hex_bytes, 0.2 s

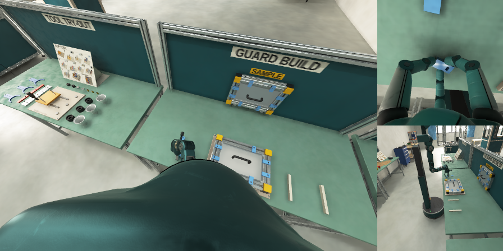R -60 826 290, 0 100 -1, 73 0 -68, 23, tips 0 -20 152, 17 10 152, -17 10 151. Base. Camera 842, 0 85 53, 100 0 0

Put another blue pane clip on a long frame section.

7FF8007CE800800800F388008147F27EA7F17F18167F17F1800800800
